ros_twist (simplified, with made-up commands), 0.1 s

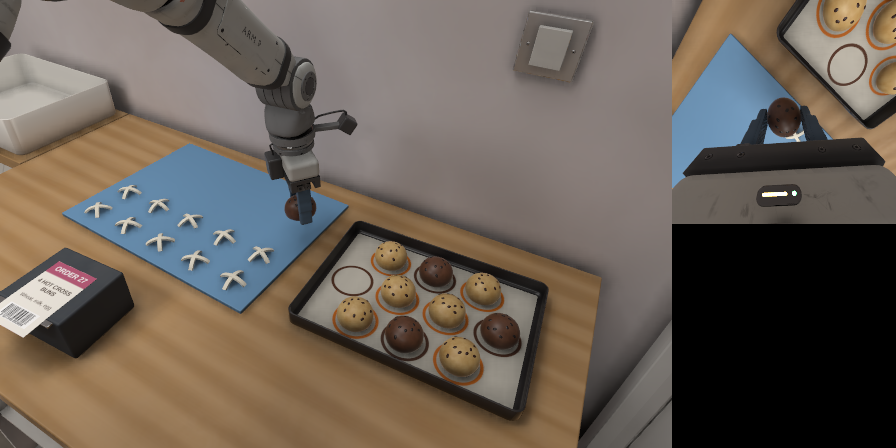R 705 -9 84, 7 -5 -100, -65 -76 0, 46. Base. Camera 182 -363 558, 68 37 -63, 50 -86 4

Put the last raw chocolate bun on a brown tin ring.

twist: {linear: {x: -0.063, y: -0.224, z: -0.013}, angular: {x: 0.03, y: -0.01, z: -0.29}}
gripper: {position: 0.044}
cmd_vel: {linear: {x: 0.000, y: 0.000}, angular: {z: 0.00}}
